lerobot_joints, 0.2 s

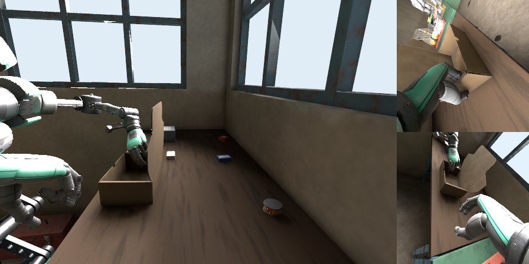R joints 39 73 -9 107 108 -74 -38, 495 -292 136, 7 15 -99, 49 85 17, 40, tips 15 19 124, 23 74 125, 6 75 125, -10 40 66, -21 39 60. L joints 90 58 -82 105 -86 47 127, 570 132 35, 39 2 -92, -5 100 0, 5, tips 14 -32 124, 24 -52 124, 6 -53 124, -10 -43 56, -22 -42 51. Torso joints 160. Base. Camera 726 -611 360, 9 96 -25, 100 -8 2
{"right_j1.pos": 38.7, "right_j2.pos": 72.5, "right_j3.pos": -8.5, "right_j4.pos": 107.2, "right_j5.pos": 108.5, "right_j6.pos": -74.2, "right_j7.pos": -37.9, "right_grip.pos": 42, "right_thumb_x.pos": 14.8, "right_thumb_y.pos": 18.9, "right_thumb_z.pos": 124.4, "right_index_x.pos": 23.4, "right_index_y.pos": 74.1, "right_index_z.pos": 125.1, "right_middle_x.pos": 6.5, "right_middle_y.pos": 74.5, "right_middle_z.pos": 125.5, "right_ring_x.pos": -9.9, "right_ring_y.pos": 40.5, "right_ring_z.pos": 66.3, "right_little_x.pos": -21.5, "right_little_y.pos": 39.3, "right_little_z.pos": 59.8, "left_j1.pos": 90.4, "left_j2.pos": 57.5, "left_j3.pos": -82.1, "left_j4.pos": 104.6, "left_j5.pos": -85.9, "left_j6.pos": 47.2, "left_j7.pos": 127.1, "left_grip.pos": 5, "left_thumb_x.pos": 14.2, "left_thumb_y.pos": -32.3, "left_thumb_z.pos": 124.2, "left_index_x.pos": 23.6, "left_index_y.pos": -51.7, "left_index_z.pos": 124.3, "left_middle_x.pos": 6.1, "left_middle_y.pos": -53.1, "left_middle_z.pos": 124.1, "left_ring_x.pos": -10.3, "left_ring_y.pos": -43.1, "left_ring_z.pos": 55.7, "left_little_x.pos": -22.3, "left_little_y.pos": -41.5, "left_little_z.pos": 50.9, "t1.pos": 160.3, "forward.pos": 0.0, "left.pos": 0.0, "turn_left.pos": 0.0}

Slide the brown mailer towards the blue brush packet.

{"right_j1.pos": 38.6, "right_j2.pos": 72.5, "right_j3.pos": -8.5, "right_j4.pos": 107.2, "right_j5.pos": 108.5, "right_j6.pos": -74.2, "right_j7.pos": -37.9, "right_grip.pos": 42, "right_thumb_x.pos": 14.9, "right_thumb_y.pos": 19.0, "right_thumb_z.pos": 124.4, "right_index_x.pos": 23.4, "right_index_y.pos": 74.2, "right_index_z.pos": 125.1, "right_middle_x.pos": 5.9, "right_middle_y.pos": 74.3, "right_middle_z.pos": 124.9, "right_ring_x.pos": -9.9, "right_ring_y.pos": 40.8, "right_ring_z.pos": 66.3, "right_little_x.pos": -21.3, "right_little_y.pos": 39.4, "right_little_z.pos": 59.8, "left_j1.pos": 90.1, "left_j2.pos": 52.3, "left_j3.pos": -80.4, "left_j4.pos": 93.8, "left_j5.pos": -81.5, "left_j6.pos": 49.3, "left_j7.pos": 119.3, "left_grip.pos": 0, "left_thumb_x.pos": 16.9, "left_thumb_y.pos": -44.2, "left_thumb_z.pos": 120.3, "left_index_x.pos": 21.7, "left_index_y.pos": -45.1, "left_index_z.pos": 121.2, "left_middle_x.pos": 5.5, "left_middle_y.pos": -48.1, "left_middle_z.pos": 121.8, "left_ring_x.pos": -10.7, "left_ring_y.pos": -43.3, "left_ring_z.pos": 56.6, "left_little_x.pos": -21.5, "left_little_y.pos": -41.8, "left_little_z.pos": 51.7, "t1.pos": 160.3, "forward.pos": -0.1, "left.pos": 0.0, "turn_left.pos": 0.0}
